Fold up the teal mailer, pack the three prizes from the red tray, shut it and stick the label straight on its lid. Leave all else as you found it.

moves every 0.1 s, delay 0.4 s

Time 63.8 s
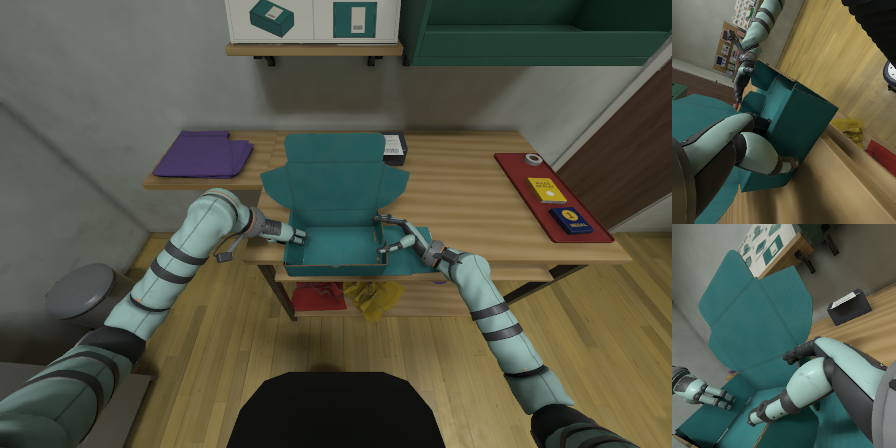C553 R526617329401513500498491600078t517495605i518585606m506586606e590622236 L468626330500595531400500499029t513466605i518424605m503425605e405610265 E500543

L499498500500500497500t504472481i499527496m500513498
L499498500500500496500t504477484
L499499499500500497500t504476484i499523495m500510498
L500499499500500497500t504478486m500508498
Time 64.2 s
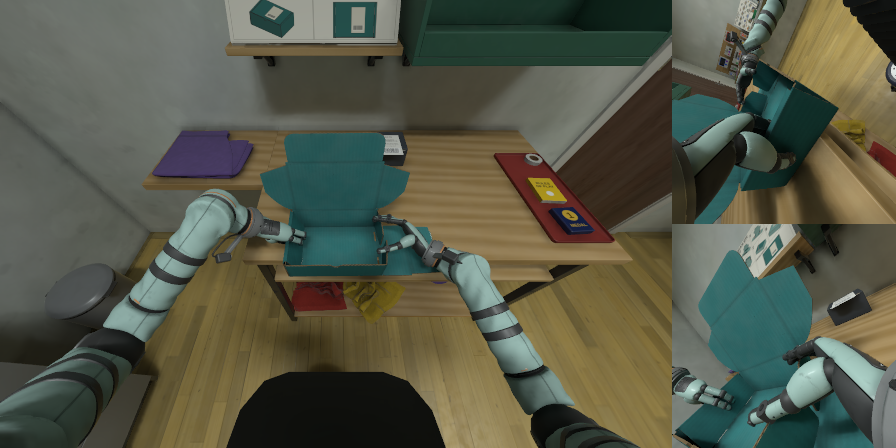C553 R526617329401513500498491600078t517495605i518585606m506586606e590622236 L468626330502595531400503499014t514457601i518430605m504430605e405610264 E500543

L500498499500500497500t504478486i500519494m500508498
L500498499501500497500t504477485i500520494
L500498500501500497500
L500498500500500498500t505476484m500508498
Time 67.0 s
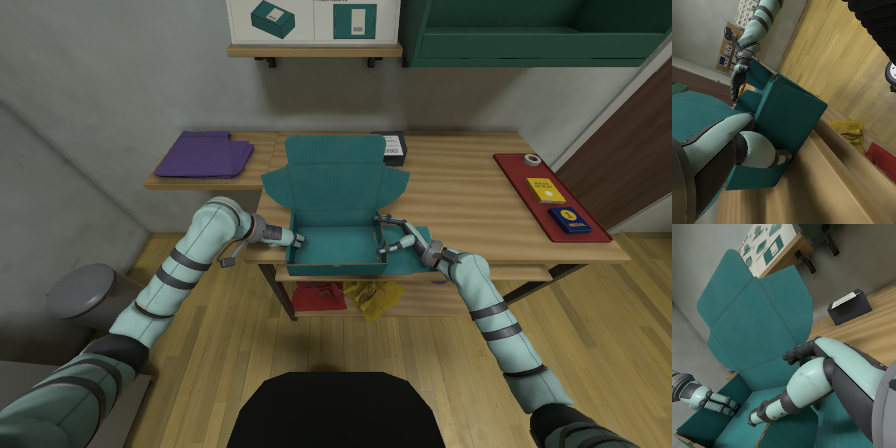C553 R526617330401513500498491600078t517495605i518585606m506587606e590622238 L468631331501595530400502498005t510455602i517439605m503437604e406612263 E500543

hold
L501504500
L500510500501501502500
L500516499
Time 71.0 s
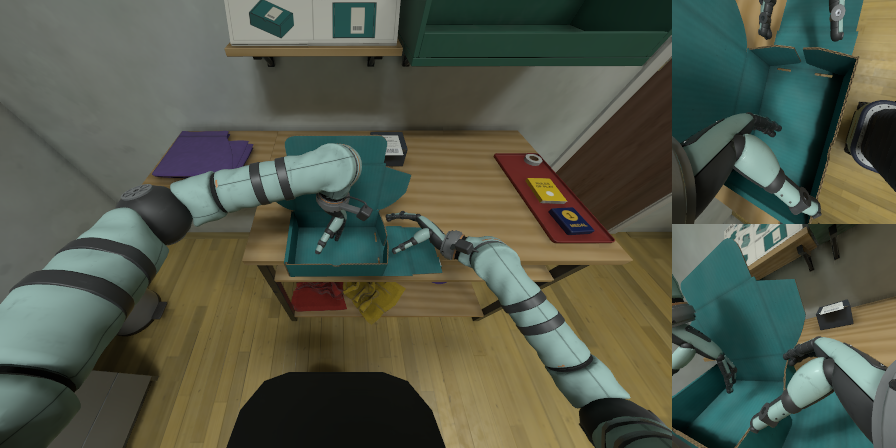C553 R537616329412547501499497600081t513492604i518587605m503586606e608609241 L495618321462574444470433432081t513515601i518406602m503404602e435571304 E500543

L497507497
Li501494498m501495499
Li502492497
Li502490496m501494499
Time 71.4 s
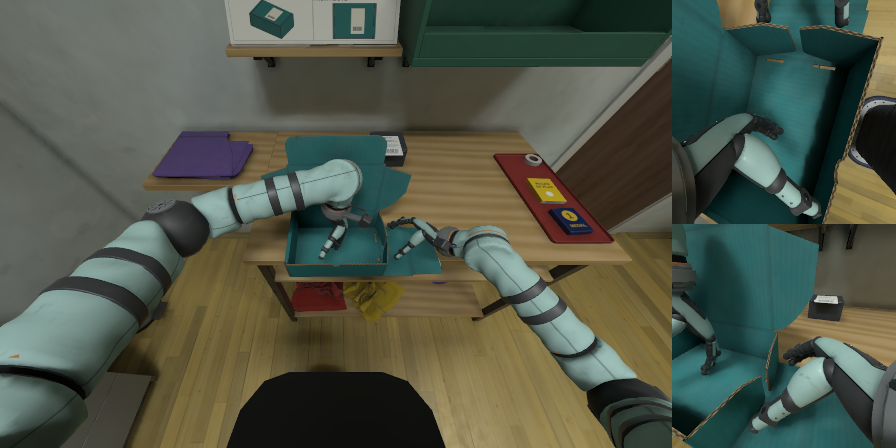C553 R538624330431572500500500600081t513492604i518587605m503586606e607609246 L496625323463573443470432433081t513515601i517411603m503409603e436575303 E500543

Li502489496m501493499
R498498500 Li502488496m501492499
Li503488495
R499499500 Li503487494m501491498
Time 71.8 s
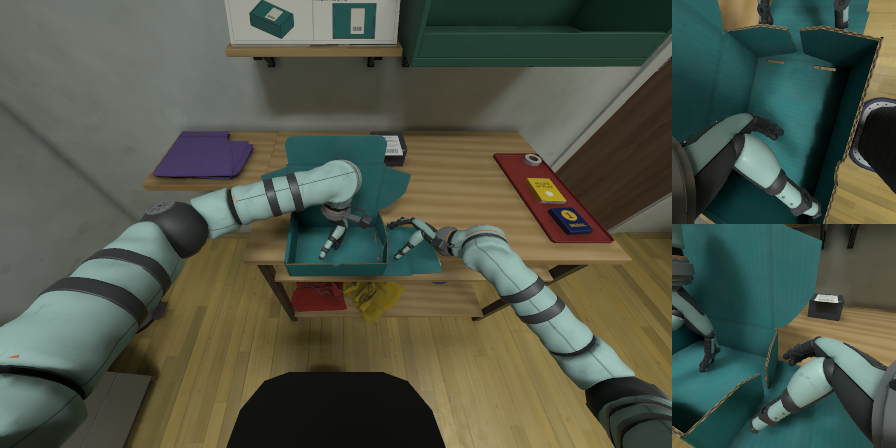C553 R538624330431572500500500600081t513492604i518587605m503586606e607608246 L496625323463574444470433432081t513515601i517412604m503410603e436575303 E500543

Li503486493
Li503485492m501491498
R488500501500500498500t500495498i500505498m500506498 Li503484492
R468503501500500495500t500489495i500511495m500512495 Li503484491m501490499
R456503501500500494500t500486492i500515491m500516491 Li503483490
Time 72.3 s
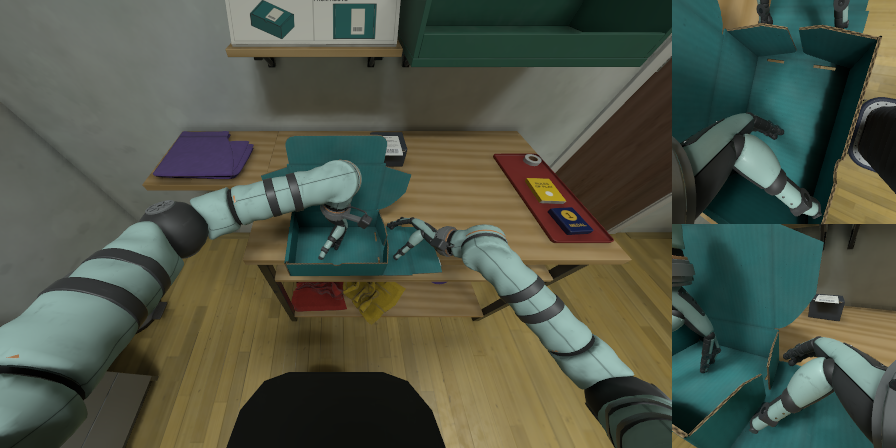C553 R537624331431572500500500600081t513492604i518587605m503586606e607609247 L496625323463574444470433432081t513515601i517412605m504409603e436575304 E500543

R456501501t501486491i500514490m500513492 Li503483489m501490498
R467499500500499499500t504489492i501511491 Li503483488m501489498
R484499500t503492494i501508494
Rt500497498i501501500 Lm501488498
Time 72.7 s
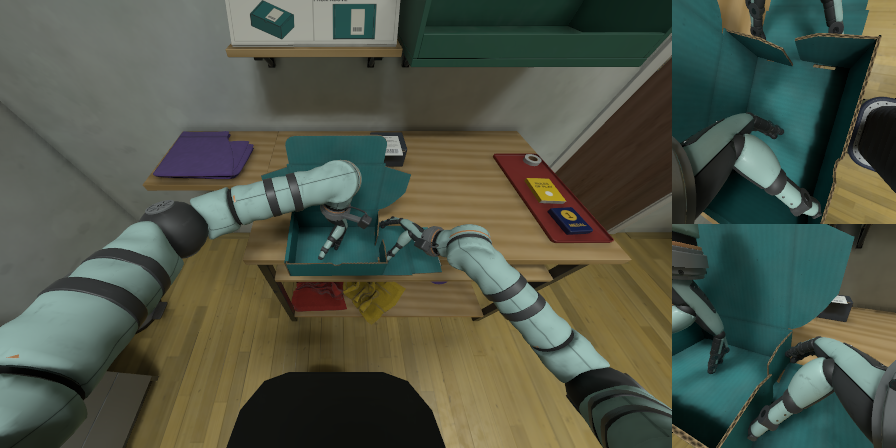C553 R526626331435576500500500600081t511482600i517596600m503597601e600613252 L496625323463574444470433432081t513515601i517411604m504408603e436575304 E500543

R499499500500500500500t500499499i501499501m501500500 Li502488495
R506499500t501505503i501494504m501497501 Lm501487497
R517499500t501512506i500490505m501495501 Li502491498m501486497
R527498500 Li501491498
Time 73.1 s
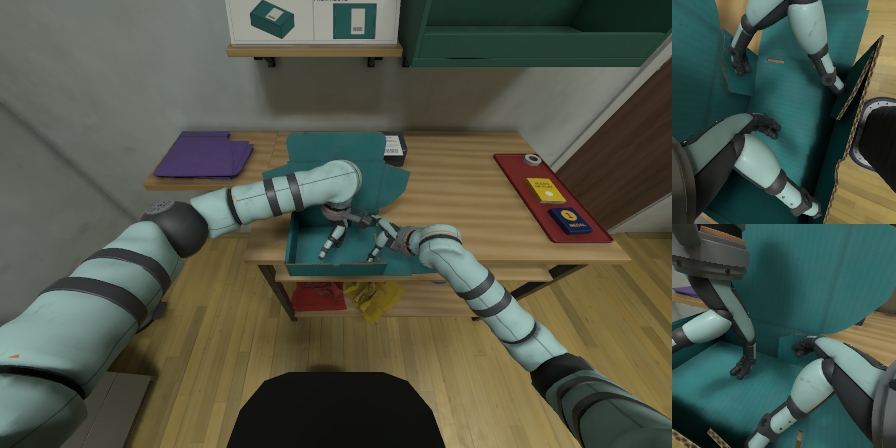C553 R518626331435576500500500600081t512474594i517605593m503603596e594615255 L496625323463574444470433432081t513515601i519405598m504409603e436575304 E500543

R531496501t500504502i500497501m500499500 Li501493498m500486496
R532495501t500498499i500503499m500502499 Li501493498
R532493501t500489494i500509496m500506498 Li501493498
R525494501e515490493 Li501494498
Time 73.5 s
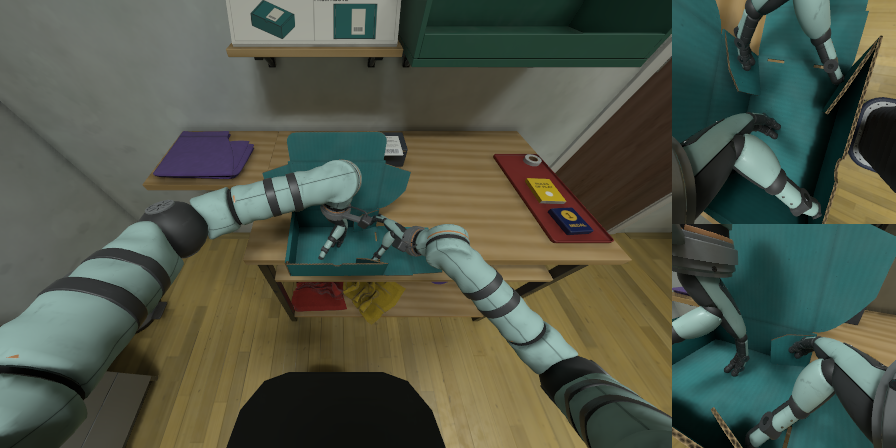C553 R525625331436577500500500600081t513484599i518596599m504599597e599613253 L496624323463574444469434432081t513515601i519404599m504407604e436575304 E500543

R511497501
Lm501488496
hold
hold
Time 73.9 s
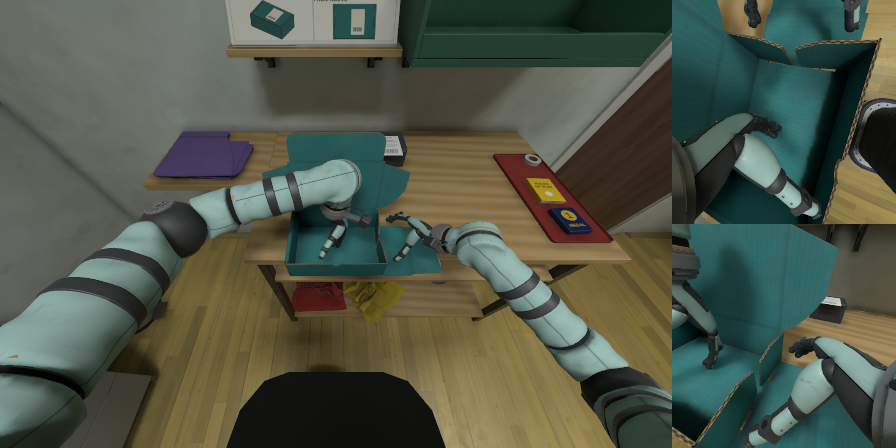C553 R538623331435576500500500600081t513476596i518602596m504604596e608607249 L496624323464575444469434431081t513515601i518405602m503406604e435575304 E500543

Li501493496m500487496
hold
R500500501 Li501493495
Li501494495
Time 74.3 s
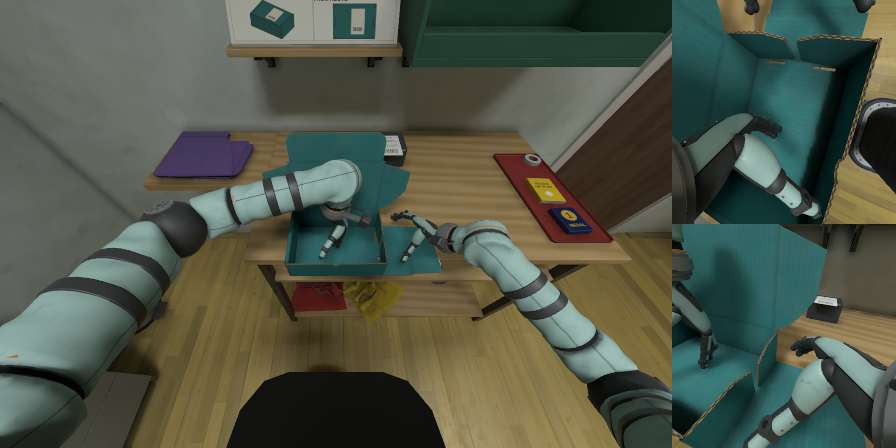C553 R539623331436576500500500600081t513474594i518604595m504605595e608607249 L496624323463575444469434432081t513515601i518406602m503406603e436575304 E500543

hold
Li502495495
Lm501488496
R502499499501499500500t500501501i500497502m500498502
R514497493506492499500t500505504i500492506m500492506 Li501496499
R526495487512484498500t500510507i500488508m500488508 L497507496496500502500m500486497
